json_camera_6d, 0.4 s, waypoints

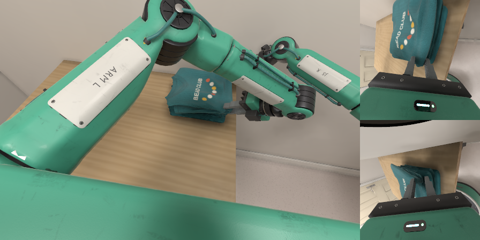R 203 -178 690, -69 24 69, 70 48 53, 26. L 179 -41 597, -61 3 79, 69 50 52, 27. Base. Camera 557, 0 -57 -82
{"right": {"position": [0.203, -0.178, 0.690], "rotation": [0.203, -0.842, 0.499, 0.699, 0.482, 0.529], "gripper": 0.026}, "left": {"position": [0.179, -0.041, 0.597], "rotation": [0.378, -0.868, 0.321, 0.695, 0.495, 0.522], "gripper": 0.027}, "base": [0.000, 0.000, 0.000]}

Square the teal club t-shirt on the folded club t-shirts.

{"right": {"position": [0.206, -0.179, 0.689], "rotation": [0.199, -0.844, 0.498, 0.727, 0.468, 0.503], "gripper": 0.026}, "left": {"position": [0.184, -0.042, 0.595], "rotation": [0.368, -0.875, 0.314, 0.725, 0.481, 0.493], "gripper": 0.027}, "base": [0.000, 0.000, 0.000]}
